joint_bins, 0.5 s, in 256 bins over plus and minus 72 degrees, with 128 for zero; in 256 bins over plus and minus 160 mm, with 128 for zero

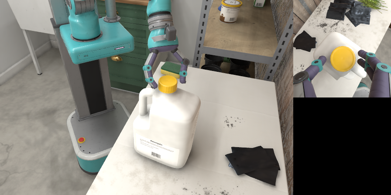R joints -10 51 44 -32 62 101, 695 63 268, 56 -12 -82, -20 -98 0, 60, tips 0 -38 122, 10 37 123, -10 37 123. Torso joints 575. Camera 1078 -180 606, -68 33 -66, 43 90 0

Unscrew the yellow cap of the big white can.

128 128 128 128 128 128 148 128 128 128 128 128 128 128 128 128 128
